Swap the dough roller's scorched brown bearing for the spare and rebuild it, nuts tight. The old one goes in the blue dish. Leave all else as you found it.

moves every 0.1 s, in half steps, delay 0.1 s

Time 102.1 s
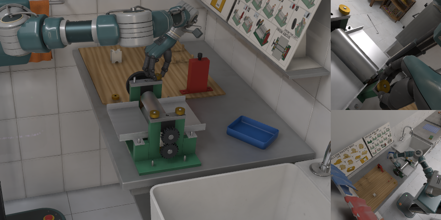C531 R506676611500600500415500447020t513529624i524563625m506565625r490543556l478541551e485615559

R494500502497510500500t499500500i500499500m500499500
R494500502500520500500t500499500i500501500m500501500
R497500502500534500500t500499500i500502500m500502500
R497500502500564500500t500499500i500503500m500503500e498510471
R497500502499594498500t500499500i500503500m500503500
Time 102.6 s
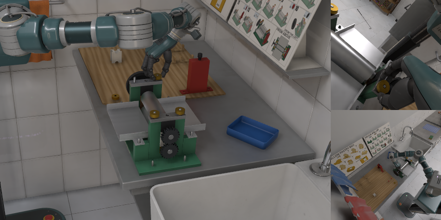C531 R505676611500600500407500463025t513526624i524565625m507567625r490543556l478541551e485616557

R497498500499612498500t501497500i500503500e486502430
R497498500500616500500t501497499
R498496501500616500500m500501500e470498409
R497498502501616502500t501499500i500501500r500499502l501498503
R497498502500616500500i499501500m500501500r500498506l500498505e456490408
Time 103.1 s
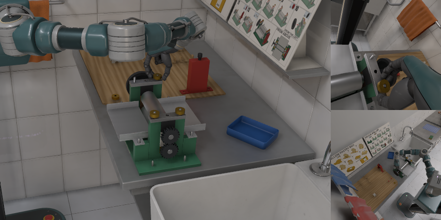C531 R506676611500600499417501556031t513522623i525569625m507570625r490543556l478541551e481617539

R497498500500614500500t501500501i499502500r500498504l500499504
R498496501502610499500r500499506l500500502
R498498501502606499500r500499505l500500502e452480436
R497498502502594499500
R495498504502580499500e470462475
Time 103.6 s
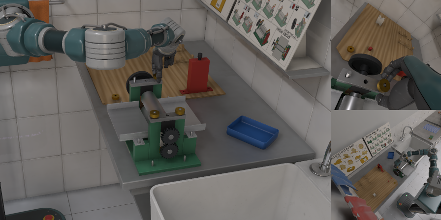C531 R506676610499600499499501600033t514522624i524571625m507570625r490540564l478540556e469613519

R497498502500572500500r500500501l501500502
R497498502500568500500r500500501e487478493
R496498501500568500500e494510489
R496498501500570500500l500500501e502528493
R498498501499574498500e512534503
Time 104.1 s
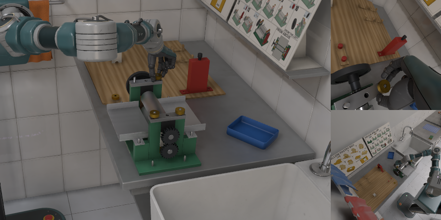C531 R506676610499600500558500581033t514522624i524571625m507570625r490540566l479539559e465607515

R500498503499586498500e526536520
R500498503499598498500
R498500501497608500500
R497500502497612500500
R498500501497614500500e549476606
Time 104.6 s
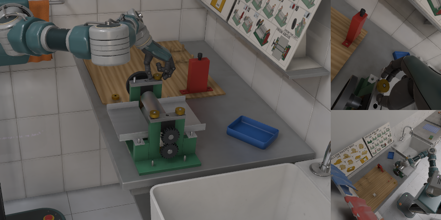C531 R506676610500600501599500512033t514522624i524571625m507570625r490540566l479539559e472612523

R498498501497616500500e542472609
R497498500497616500500
R496498501496614501500e525478600
R496500501497614502500e512454600
R496498501496608501500e502446590
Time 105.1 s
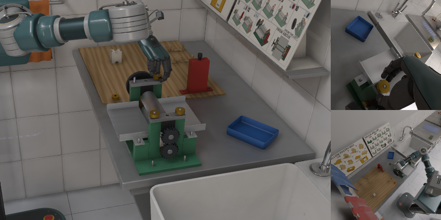C531 R506676611501600501563500423033t514522624i524571625m507570625r490540566l479539559e482608548

R496498501497572500500
hold
hold
hold
Rt501503500i500498500m500498500
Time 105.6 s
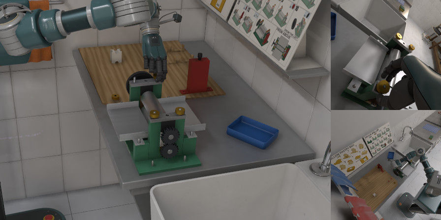C531 R506676610501600500527500404033t514522624i524571625m507570625r490540566l479539559e482601560

Rt501505500i500496500m500496500
R497498502t501505500m500496500
Rt501500500i500496500m500496500
Rt500499500i500496500m500496500
Ri500496500m500496500
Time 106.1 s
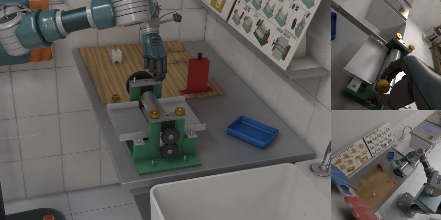C531 R506676611501600500527500404026t515525625i524566625m507566625r490540566l479539559e482601560

Ri500496500m500495500
Ri500496500m500501500
Rt501512497i499497499m499496498r500500499
Rt502523494i499492497m499492496r500500497l500500497
R497500502500496500500t503526492i498490496m499489495l501500497
R497498500500474500500t502520495i499491497m500491497r500500497
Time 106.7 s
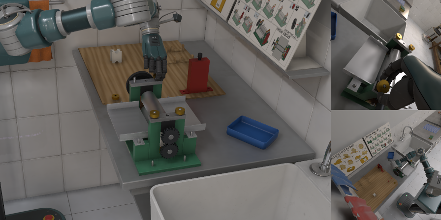C531 R506676611501600500527500404021t514527624i524563625m506563625r490540564l478539558e482601560

R497498500501448502500t503520494i498490496m500490496r500500497l501501498e491486472
R499498498503418500500t502520494i499489496l501500498
R498500501502400499500t502521493r500500497l500500498
R498498501502390499500t501522493r500500497l500500498e477494419
R498498501500388500500t501525492i498488497m500490496l500500498
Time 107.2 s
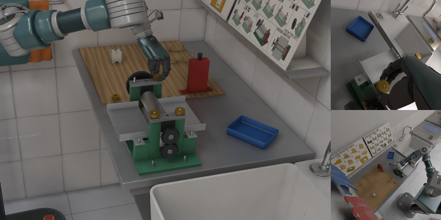C531 R506676610500600501578500438020t516527624i524563625m506562624r490540560l479540554e480599551

R497498502500388500500t502527490i498487496m499488495r500501497l500501498e466512397
R497500502502390499500i497486495l500501498
R497500502503390500500e455528396
R497498502503394500500m500488495r499501499l500501499
R497498502503404500500
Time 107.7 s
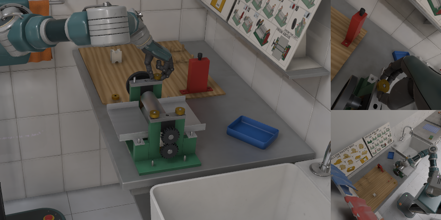C531 R506676610500600500595500531020t516528624i523564625m505562624r490541557l479541551e471602526

R496500501503414500500
R496500501501422502500t500526491r500502499e482512474
R497498502500426500500e492520483
R495498504502428499500e501544484
R497498502503428500500e507566487
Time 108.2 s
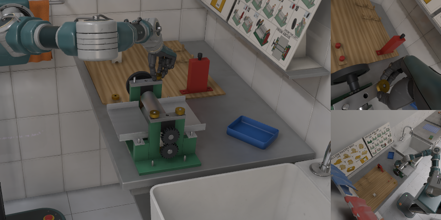C531 R506676611500600499550501586020t515528624i523564625m505562625r490543556l478542551e465607516

R496498501501422502500e517568502
R496498501500414500500e525572516
R496498501500406500500
R496498501500398500500
R496498501500390500500
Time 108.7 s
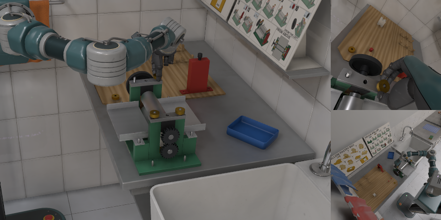C531 R506676611499600499479500598020t515528624i523564625m505562625r490543556l478542551e470623518

R496498501502388499500e549512586
R496498501500388500500
R496498501500388500500e542492596
R497498500500386500500
R497498500499386498500e528486595
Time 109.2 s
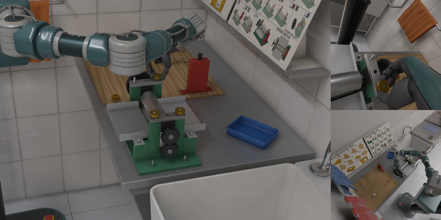C531 R506676611499600500407499536020t514528624i523564625m505562625r490543556l478542551e481625538

R496498501499388498500e520474588
R496498501499388498500e510444578
R497498500499408498500e502434562
R497498500496450498500
R497498500497484500500
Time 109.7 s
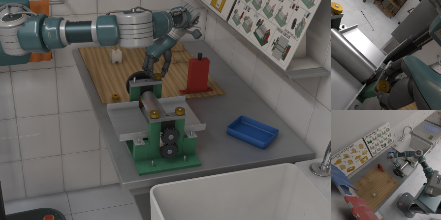C531 R505676611499600501413500450020t515528624i523564625m506562625r490543556l478542551e485616558

R499498498499498498500
hold
R497498500t500515496i499492498m500493498
R497498500499504498500t500501500i500499500m500499500
R497498500500512500500t500499500i500501500m500501500
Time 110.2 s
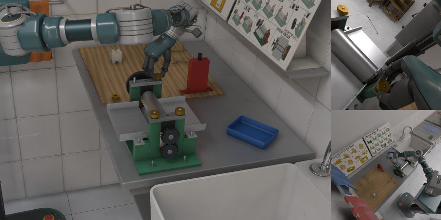C531 R505676611500600500415500448021t515527624i523564625m506562625r490543556l478542551e485614559

R497500500500524500500t500499500i500502500m500501500
R498500501500546500500t500499500i500502500m500502500e499506483
R498500501499578498500t501499500i500503500m500502500
R497500500499602498500t501497499i500504500m500507499r500499502l500499501e490502442
R497500500500612500500t501498500m501507499r500498506l501498505
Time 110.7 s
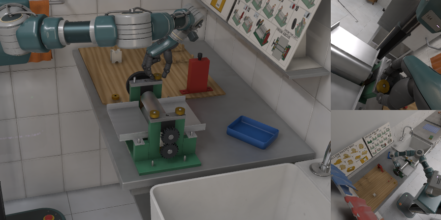C531 R506676611500600499401500488027t515524625i523567625m506566626r490543556l478542551e485615555

R497498502500614500500t500499500i500503500r500499504l500499504
R497498502500614500500m501502500r500497504l500499503e468500406
R497498502502614499500i501501500m500500501r500498504l500500502
R498498501502616499500e453488407
R497498500502614499500m500499500
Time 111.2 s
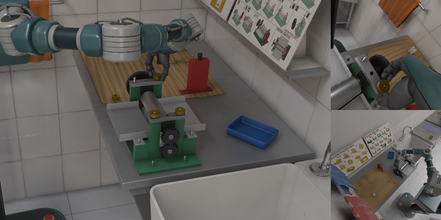C531 R506676611500600499436500577034t515522624i524571625m506572625r490539563l478540556e478615533

R496498501500608500500m500499500r500500502l500500502e450476430
R497498502500600500500r500501501
R498498504502586499500r500501501e465462469
R497500502502574499500r500501501l501500501
R496500501499568498500
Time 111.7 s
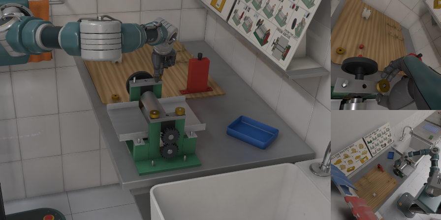C531 R506676610499600500518500598033t515522624i524571625m506571625r490540565l478540558e467608518

R496498501499566498500e487466500
R495498504500566500500l500499501e496492498
R497500502500566500500e505518496
R498500501498570501500e513534500
R498498501499582498500e525542516
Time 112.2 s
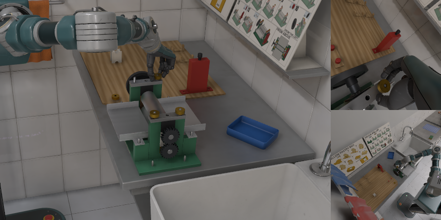C531 R506676610499600500570500572033t515522624i524571625m506571625r490540566l479539560e465603517

R498498501499596498500
R500498503499606498500
R498498504497612500500
R497498502497614500500
R497500500497614500500e541480608
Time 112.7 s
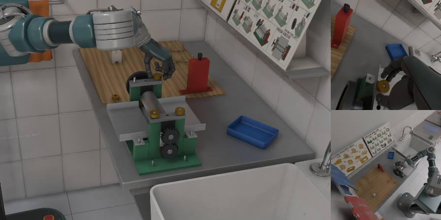C531 R506676611500600501600500492033t515522624i524571625m506571625r490540566l479539560e474606529

R497500500497614500500e531478605
R496498501497616500500
R496500501497616502500e520500588
R496500501497608502500e510490575
R496500501498570501500
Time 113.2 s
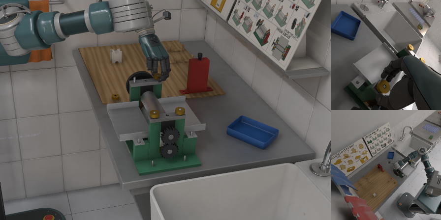C531 R506676611501600501546500411033t515522624i524571625m506571625r490540566l479539560e482603554

R496498501498528501500
hold
hold
hold
hold
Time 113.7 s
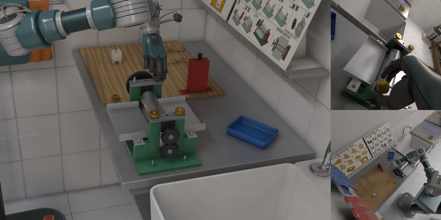C531 R506676610500600500526500404033t515522624i524571625m506571625r490540566l479539560e482602560

R497500502
R497500502
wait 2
Rt500505500i500496500m500495500
hold
Rt500505500i500495500m500495500
Rt500499500i500495500m500495500
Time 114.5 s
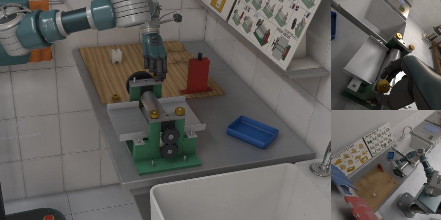C531 R506676611500600500527500404027t515525625i524568625m506567625r490540566l479539560e482602560

Rt500499500i500495500m500495500
Ri500495500m500499500
Rt500509498i499499499m500497498
Rt501520495i498495498m500493497r500500497l501501498
Rt502523493i498493497m499491496
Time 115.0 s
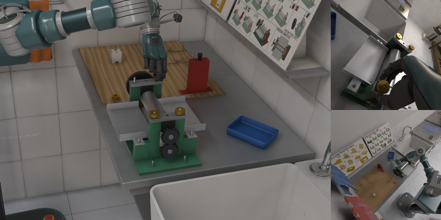C531 R506676611500600500527500404024t515525625i524563626m506564626r490540566l479539560e482602560

Ri499491497m499490496r500500497l501500497
R497498500500486500500t501520494m499489496r500500497l500500497
R497498500500460500500r500500497
R497498500502432499500r500500497l500500498e489484463
R497498500502408499500m500490496r500500497l501501498
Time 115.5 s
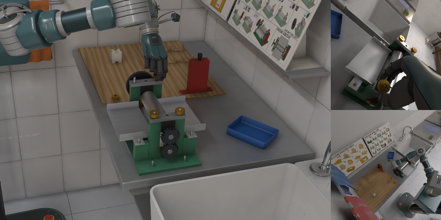C531 R506676611500600500538500408021t516528624i524563625m506564625r490540561l479540556e482601558

R497498500502394499500t501523493i498490497m500489495l501501498e480488425
R497498500500388500500t501525492i498489497m500488495r500501497l500501498
R498500501500388500500t501528490i498487496m500486494l500500498e469508398
R498500501503388500500l500501498
R497498500503390500500r499501499e455528390
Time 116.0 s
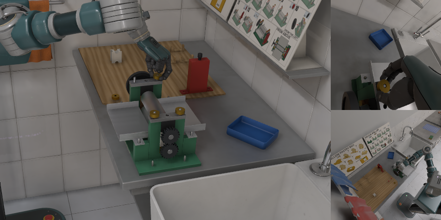C531 R506676611500600500596500473020t516528624i524563625m506563625r490541558l479541552e476599539

R496500501503390500500i498488496l500501499
R497500502502398499500e458526424
R496498501503410500500r500502499
R496500501503418500500
R498500501503424500500
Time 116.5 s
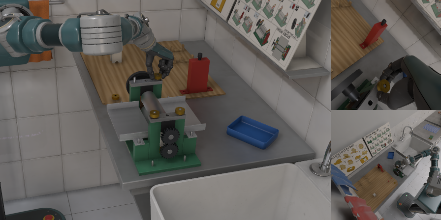C531 R506676611500600500580501560020t516528624i524563625m507564625r490542556l478542551e466605518

R498498501503426500500e496534482
R498498501502428499500e505554486
R498498501502426499500e513566497
R497498502500418500500e523568513
R497498502500412500500e530566525
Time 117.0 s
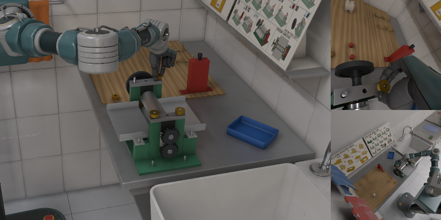C531 R506676611500600500527500596020t516528624i524563625m507564625r490543556l478542551e466615514

R498498501501402502500
R497498502501394502500
R497498502500388500500
R497498502500388500500
R497498502500386500500
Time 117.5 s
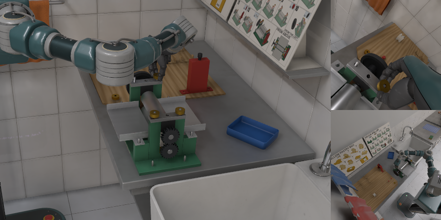C531 R506676611499600500443500582020t516528624i524563625m507564625r490543556l478542551e476626527

R497498502500386500500
R497498502499388498500
R497498502499388498500
R497498502499388498500
R496498501499392498500
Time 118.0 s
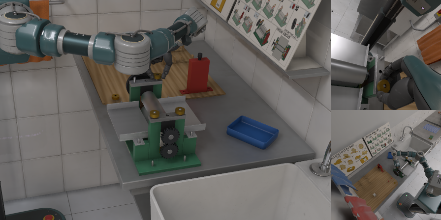C531 R506676611499600501400499498020t515528624i524563625m507564625r490543556l478542551e485629549

R496494501496426498500e499390554
R496490501496468498500
R497488500
hold
hold
